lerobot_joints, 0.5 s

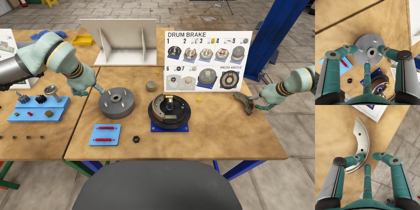R joints 83 70 -100 87 -112 60 -85, 549 -480 42, 37 6 -93, -1 -100 -7, 27, tips 0 -19 147, 20 12 146, -19 11 147. L joints 81 53 -75 121 -151 112 33, 521 257 165, 42 4 -91, 90 8 42, 56, tips 0 36 147, 31 -18 146, -31 -18 147. Torso joints 401. Base. Head 0 51. Camera 102 -2 570, 63 0 -78, -1 -100 0
{"right_j1.pos": 83.2, "right_j2.pos": 69.5, "right_j3.pos": -99.8, "right_j4.pos": 87.4, "right_j5.pos": -112.5, "right_j6.pos": 60.4, "right_j7.pos": -84.5, "right_grip.pos": 19, "right_thumb_x.pos": 0.0, "right_thumb_y.pos": -19.2, "right_thumb_z.pos": 146.9, "right_index_x.pos": 20.0, "right_index_y.pos": 11.5, "right_index_z.pos": 146.5, "right_middle_x.pos": -19.0, "right_middle_y.pos": 11.4, "right_middle_z.pos": 146.7, "left_j1.pos": 81.1, "left_j2.pos": 52.6, "left_j3.pos": -74.8, "left_j4.pos": 120.6, "left_j5.pos": -150.7, "left_j6.pos": 111.6, "left_j7.pos": 33.3, "left_grip.pos": 39, "left_thumb_x.pos": 0.0, "left_thumb_y.pos": 36.3, "left_thumb_z.pos": 146.6, "left_index_x.pos": 31.0, "left_index_y.pos": -17.9, "left_index_z.pos": 146.3, "left_middle_x.pos": -30.5, "left_middle_y.pos": -18.1, "left_middle_z.pos": 146.9, "t1.pos": 400.6, "forward.pos": 0.0, "left.pos": 0.0, "turn_left.pos": 0.0, "pan.pos": -0.3, "tilt.pos": 50.7}

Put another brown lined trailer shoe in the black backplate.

{"right_j1.pos": 82.1, "right_j2.pos": 69.0, "right_j3.pos": -99.7, "right_j4.pos": 86.5, "right_j5.pos": -112.3, "right_j6.pos": 59.1, "right_j7.pos": -84.2, "right_grip.pos": 7, "right_thumb_x.pos": 0.0, "right_thumb_y.pos": -12.9, "right_thumb_z.pos": 147.1, "right_index_x.pos": 12.7, "right_index_y.pos": 6.8, "right_index_z.pos": 146.6, "right_middle_x.pos": -10.3, "right_middle_y.pos": 5.9, "right_middle_z.pos": 146.9, "left_j1.pos": 81.1, "left_j2.pos": 52.6, "left_j3.pos": -74.8, "left_j4.pos": 120.6, "left_j5.pos": -150.7, "left_j6.pos": 111.6, "left_j7.pos": 33.3, "left_grip.pos": 39, "left_thumb_x.pos": 0.0, "left_thumb_y.pos": 36.2, "left_thumb_z.pos": 146.6, "left_index_x.pos": 30.8, "left_index_y.pos": -18.4, "left_index_z.pos": 147.0, "left_middle_x.pos": -30.8, "left_middle_y.pos": -18.3, "left_middle_z.pos": 147.0, "t1.pos": 400.6, "forward.pos": 0.2, "left.pos": -0.1, "turn_left.pos": 0.0, "pan.pos": -0.3, "tilt.pos": 50.6}
